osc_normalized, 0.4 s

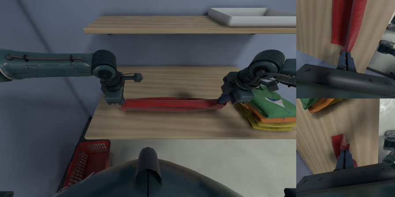R 456 -319 901, 29 -1 -96, -96 0 -29, 3. L 453 113 902, 29 -1 -96, -96 1 -29, 4. Base. Head 0 45. Camera 111 0 1256, 71 0 -71, 0 -100 0

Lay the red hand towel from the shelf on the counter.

[-0.190, 0.005, -0.195, 0.005, 0.067, -0.001, 1.00, -0.188, 0.001, -0.189, -0.002, 0.082, 0.000, 1.00, 0.000, 0.000, 0.000, 0.000, 0.000]
